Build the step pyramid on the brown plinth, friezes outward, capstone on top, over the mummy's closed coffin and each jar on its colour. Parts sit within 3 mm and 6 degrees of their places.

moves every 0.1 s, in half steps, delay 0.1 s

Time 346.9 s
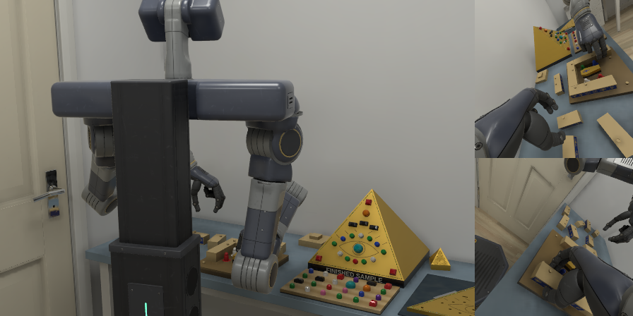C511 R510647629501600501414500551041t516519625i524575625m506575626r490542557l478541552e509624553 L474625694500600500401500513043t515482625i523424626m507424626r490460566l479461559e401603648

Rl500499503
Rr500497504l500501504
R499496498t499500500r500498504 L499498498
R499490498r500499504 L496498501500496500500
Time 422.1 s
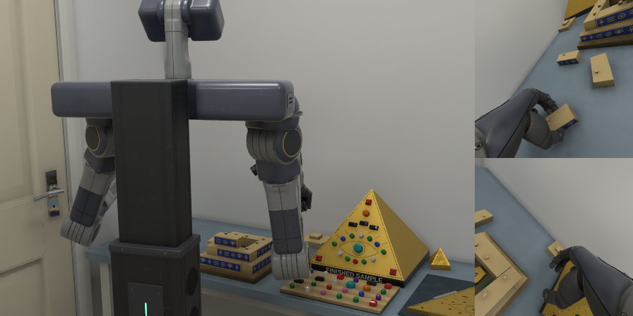C511 R540626654500600500531500595042t515518624i524575625m506575625r490541566l478539559e532626571 L431651702500600500411500454030t516476624i523431625m507431625r490460564l479461558e393617620

L501492497m499515495r500500497
L501480497i498515496r500500497l500500498
L501450497500502500500r500500497l500500498
L503422497
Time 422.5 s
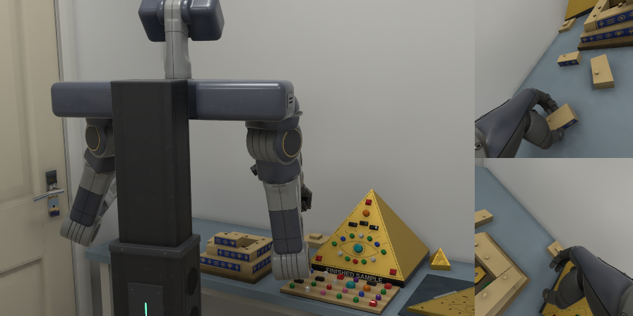C511 R540626654500600500531500595042t515518624i524575625m506575625r490541566l478539559e532626571 L432650702500600500411500454029t516476624i524431625m506432625r490460561l479460555e392617620

L515404488500506500500t502471491m500514495r500499497l500499498
L531398479500514500500e476470540
L555412462500526500500t502472491i499514496m499513495l500499498
L579436446500536500500t502473491i499513496m499513495r499499499
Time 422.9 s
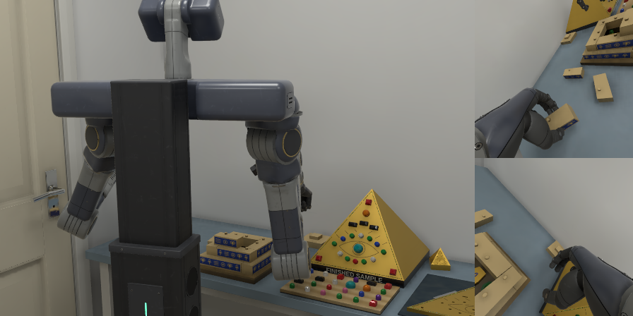C511 R540626654500600500531500595042t515518624i524575625m506575625r490541566l478539559e532626571 L435630700500600500409500459029t515476624i523431625m507431625r491459558l479459552e388612627

L599464432500546500500t502474492l500499499
L610484426500552500500t502475492r499499499
L615496423497552499500i498512497m499512495r500499499e529492536
L614500421497552499500
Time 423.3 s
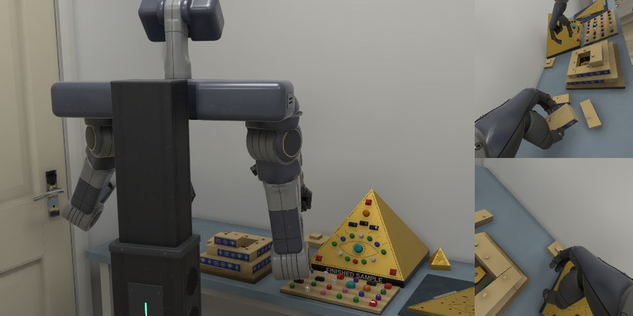C511 R540626654500600500531500595042t515518624i524575625m506575625r490541566l478539559e532626571 L455621686499600501400499491029t515476624i524432625m506431625r490458557l478458551e391610634

L613500423500554500500
L611498424500552500500t503474491i499513496m500513495r500499499
L599498432499546498500
L584500442499538498500t503472491i499514496
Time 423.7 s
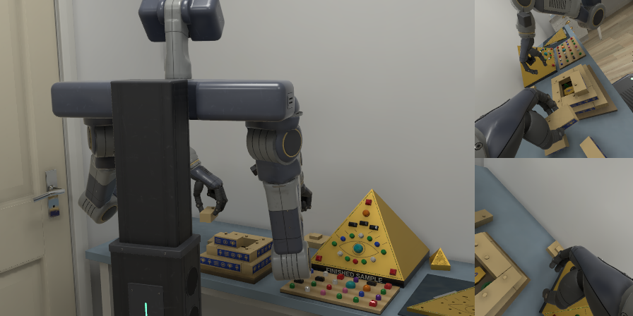C511 R540626654500600500531500595042t515518624i524575625m506575625r490541566l478539559e532626571 L480621670499600500405499531029t516476624i523431625m506431625r490457556l478458551e402606644

L558502459499528498500e539484527
L534504476499516498500e522488516
L515516488499506498500
L502530495
